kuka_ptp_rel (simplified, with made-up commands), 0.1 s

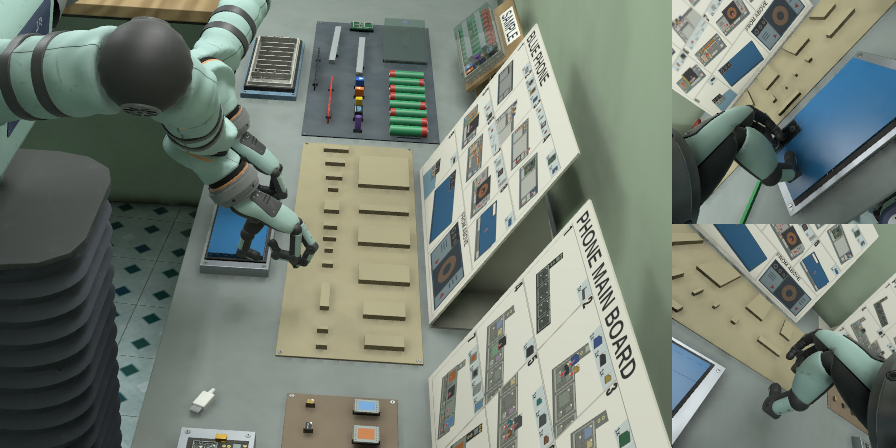R joints 114 54 -119 130 -154 77 -77, 448 -143 55, 0 0 -100, 99 -17 0, 26, tips 13 13 90, 13 66 91, 5 37 62. L joints 89 45 -91 128 77 -99 140, 398 63 22, -13 -1 -99, -99 0 13, 9, tips 14 -23 91, 15 -54 88, 5 -36 62. Torso joints 230. Base. Camera 530 -1357 853, -1 86 -52, 100 4 5

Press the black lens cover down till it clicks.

R: GRIP(26.3)
L: PTP_REL {A1 0.01, A2 0.01, A3 0.02, A4 -0.03, A5 0.02, A6 0.03, A7 -0.06}
L: GRIP(11.7)
L: SET_index({index_x -1.0, index_y -0.8, index_z 1.3})
